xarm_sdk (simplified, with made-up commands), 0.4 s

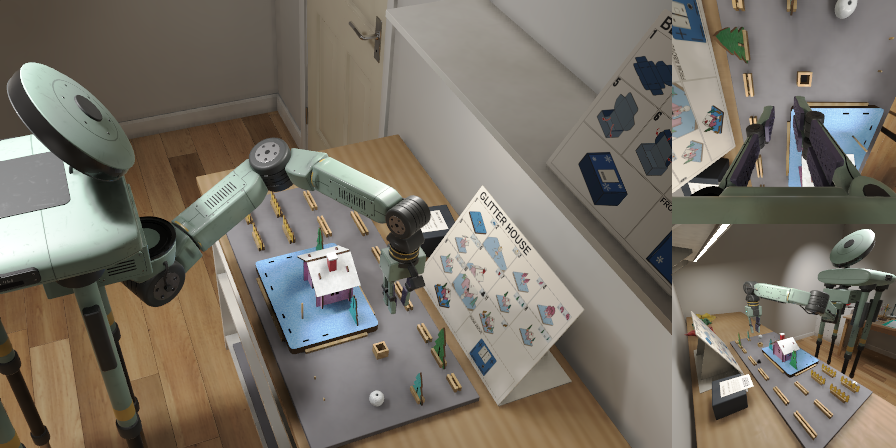R 726 -193 162, -1 0 -100, -100 1 1, 24. Base. Camera 173 -1180 1405, 28 69 -67, 93 -36 2
arm.set_servo_cartesian([725.7, -193.1, 161.6, 179.3, 0.1, -90.4])
arm.set_gripper_position(170)
base.move(0.0, 0.0, 0.0)

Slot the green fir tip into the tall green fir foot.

arm.set_servo_cartesian([787.0, -266.8, 167.8, 179.9, 0.0, -90.3])
